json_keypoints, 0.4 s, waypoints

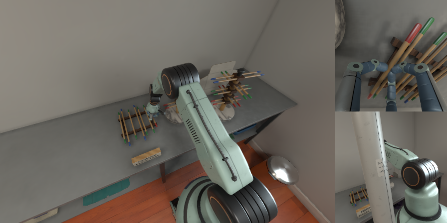R 594 84 34, 0 21 -98, -1 98 21, 5, tips 0 -17 133, 6 5 132, -6 5 133. Base. Head -22 50. Camera 40 181 766, 59 -24 -77, -38 -93 0
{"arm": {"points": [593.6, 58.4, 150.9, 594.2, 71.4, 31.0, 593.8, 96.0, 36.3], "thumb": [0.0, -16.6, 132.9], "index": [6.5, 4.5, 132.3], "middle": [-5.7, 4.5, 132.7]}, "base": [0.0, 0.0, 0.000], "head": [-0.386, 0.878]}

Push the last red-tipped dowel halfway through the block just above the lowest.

{"arm": {"points": [507.2, 44.7, 240.4, 507.8, 59.4, 120.9, 507.5, 78.9, 125.0], "thumb": [0.0, -11.6, 130.2], "index": [1.9, 0.9, 128.9], "middle": [-0.5, 0.7, 128.3]}, "base": [0.0, -0.1, 0.000]}
